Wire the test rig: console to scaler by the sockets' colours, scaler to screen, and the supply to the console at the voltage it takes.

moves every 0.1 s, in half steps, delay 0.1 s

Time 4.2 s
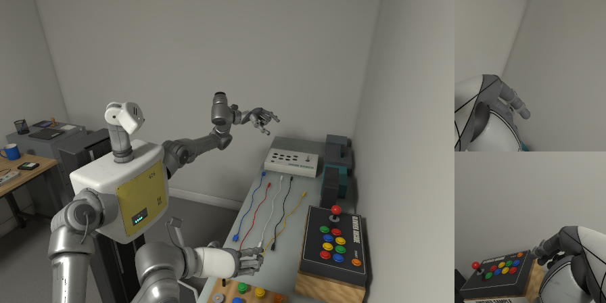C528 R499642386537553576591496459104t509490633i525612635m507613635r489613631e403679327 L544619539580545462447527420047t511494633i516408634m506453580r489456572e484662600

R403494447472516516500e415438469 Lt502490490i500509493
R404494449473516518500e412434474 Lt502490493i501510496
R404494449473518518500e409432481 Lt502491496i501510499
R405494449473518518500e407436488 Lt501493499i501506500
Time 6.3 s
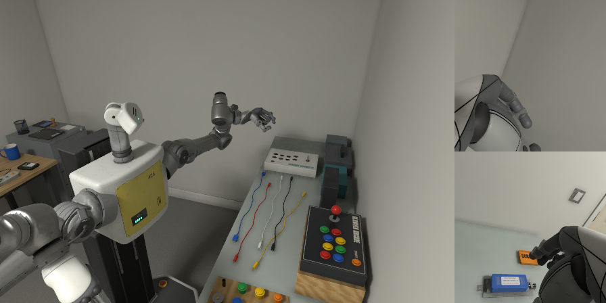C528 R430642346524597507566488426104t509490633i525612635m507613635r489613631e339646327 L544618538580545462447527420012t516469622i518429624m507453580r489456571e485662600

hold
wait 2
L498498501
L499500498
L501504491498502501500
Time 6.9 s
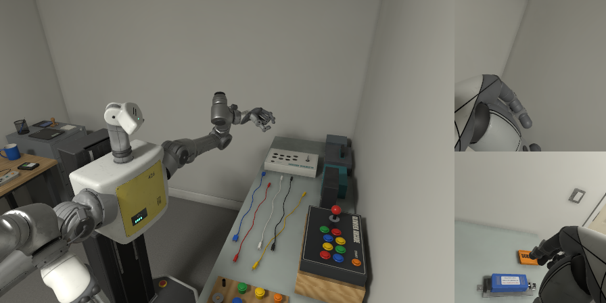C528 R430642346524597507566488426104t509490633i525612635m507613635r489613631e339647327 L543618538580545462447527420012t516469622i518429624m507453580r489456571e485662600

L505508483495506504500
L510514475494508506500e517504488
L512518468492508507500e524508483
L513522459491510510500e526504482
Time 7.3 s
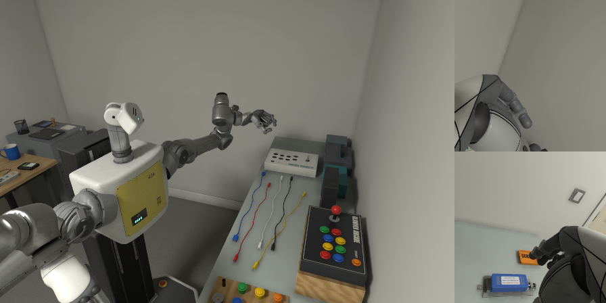C528 R430642346524597507566488426104t509490633i525612635m507613635r489613631e339647327 L545621535578547458443523421012t516469622i518429624m507453580r489456571e486662599

L514526450489512512500e529504481
L513528442489514512500e534504475
L513530434488514515500e539502473
L512534426487516517500e542500468
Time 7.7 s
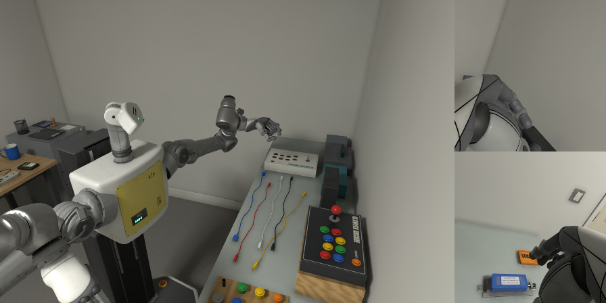C528 R430642346524597507566488426104t509490633i525612635m507613635r489613631e339647327 L548627523570549448435512425012t516469622i518429624m507453580r489456571e493663594

L507536419487518517500e542500464
L503538414488518519500e545500461
L500540409489518523500
L496542406492518524500
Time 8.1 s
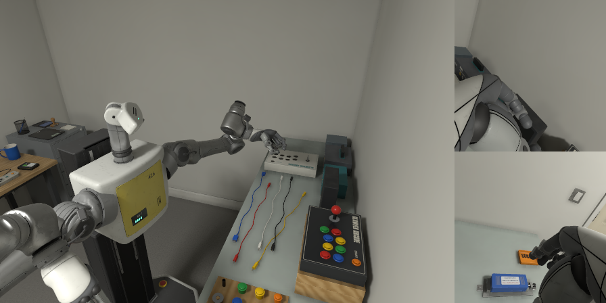C528 R430642346524597506566488426104t509490633i525612635m507613635r489613631e339647327 L550635505556552436426496433012t516469622i518429624m507453580r489456571e502662587

L491542403493516524500e552484448
L484544402494516525500e549476447
L477546404497514527500e548472449
L472546410500512525500e546468445
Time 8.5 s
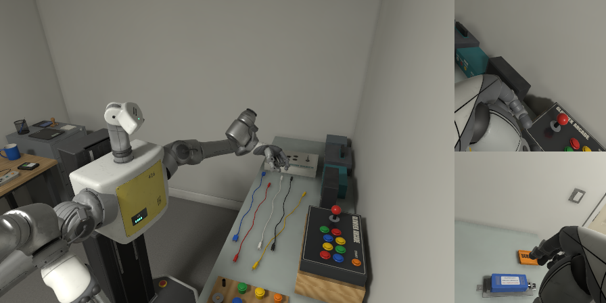C528 R430642346524597506566488426104t509490633i525612635m507613635r489613631e339646327 L548645483538557427421479442012t516469622i518429624m507453580r489456571e514659575

L467546414502510525500e545464442
L466548421507508525500e543460442
L467550431511506524500e538454440
L467550444512502521500e532448446
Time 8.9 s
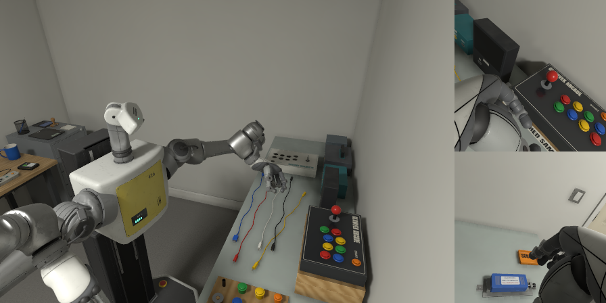C528 R430642346524597506566488426104t509490633i525612635m507613635r489613631e339647327 L541656464522565427423466447012t516469622i518429624m507453580r489456571e524651563

L468548456514498521500e527446444
Re500500500 L471548466517494517500e525440445
Re498500501 L477546478520490514500e520438448
L482544491520488510500e515436452
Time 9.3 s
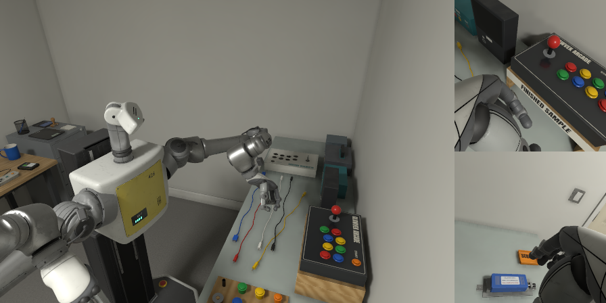C528 R430642346524597506566488426104t509490633i525612635m507613635r489613631e339647327 L534668453513574435429461441012t516469622i518429624m507453580r489456571e530639550

L488538502520484508500e510436456
L494534513521482505500e505434456
L501530521522480503500e502438459
L508524529521478499500e498438465
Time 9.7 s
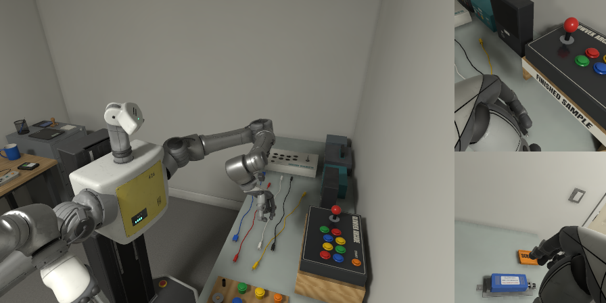C528 R430642346524597507566488426104t509490633i525612635m507613635r489613631e339646327 L532677453516584448439467428012t516469622i518429624m507453580r489456571e533625540

L510518535518478498500e494440470
L514512540518476496500e492444471
L517506543516476492500e489442474
L518502545516476492500e488446479
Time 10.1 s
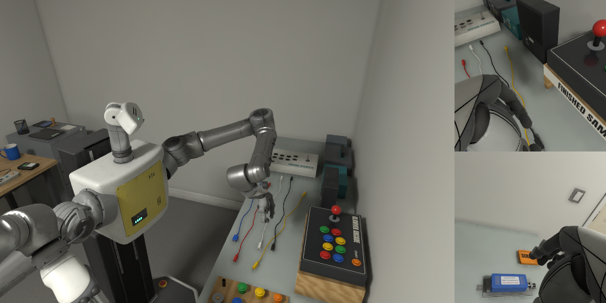C528 R430642346524597507566488426104t509490633i525612635m507613635r489613631e339646327 L535682461525590464452479415012t516469622i518429624m507453580r489456571e531612534

L518498545514478491500e487452481
L519494542512478492500e488460483
L518492540511480490500e490466484
L515492537509482490500e490466489
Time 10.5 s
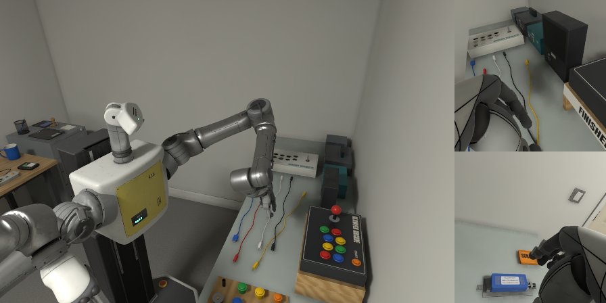C528 R429642346524597507566488426104t509490633i525612635m507613635r489613631e339647327 L539682470536591478467491406012t516469622i518429624m507453580r489456571e528601531

L514490533508484493500e490472489
L510490528506488494500e491478493
L508492523504490494500e494484494
L505496515503494497500e495490493
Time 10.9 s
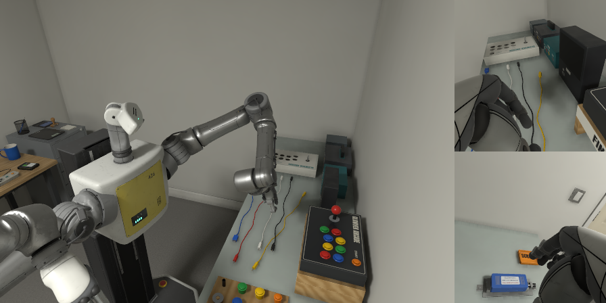C528 R430642346524597507566488426104t509490633i525612635m507613635r489613631e339647327 L543680478544589488478498403012t516469622i518429624m507453580r489456571e526595529

L503496509501496497500
hold
hold
hold
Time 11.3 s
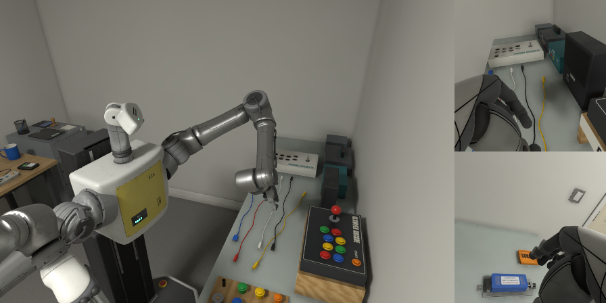C528 R430642346524597507566488426104t509490633i525612635m507613635r489613631e339647327 L544680480546588491481500402012t516469622i518429624m507453580r489456571e525593529

hold
hold
hold
L499500504
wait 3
B499502500
B498507499
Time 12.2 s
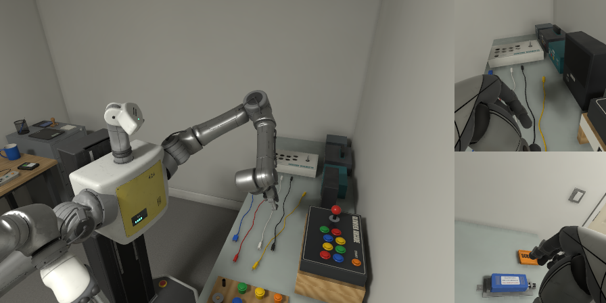C528 R430642346524597507566488426104t509490633i525612635m507613635r489613631e339647327 L544680480546588491481500402012t516469622i518429624m507453580r489456571e525593529

B496514498
L500500506 B494521497
B491528496
B489535495
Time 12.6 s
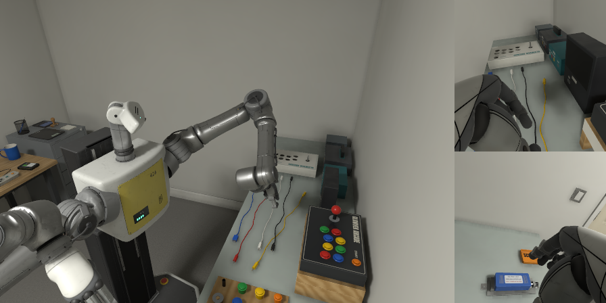C528 R430642351525597507566489425104t509490633i525612635m507613635r489613631e339646333 L545680484546588491481500402012t516469622i518429624m507453580r489456571e527593534

B487541495
B486547494
B485551493
B484556492
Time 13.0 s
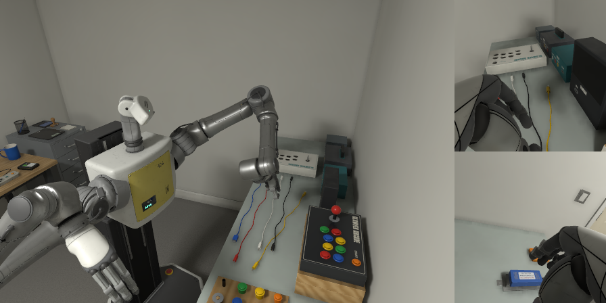C528 R432642368525597506564488424104t509490633i525612635m507613635r489613631e341646352 L549680500546588490479500402012t516469622i518429624m507453580r489456571e531593550

B482560492
B481563491
B481565491
B480567491
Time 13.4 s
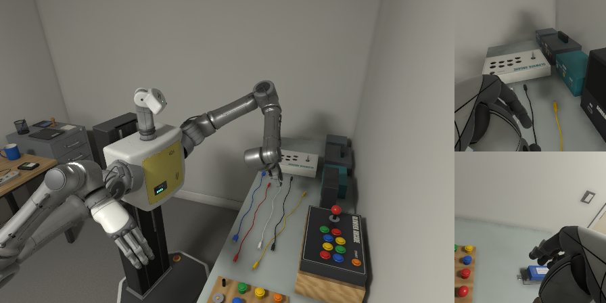C528 R435642390525597506563489423104t509490633i525612635m507613635r489613631e344646379 L555680519546588489477500403012t516469622i518429624m507453580r489456571e539593572

B479568491
B480568491
B480568491
B480567491
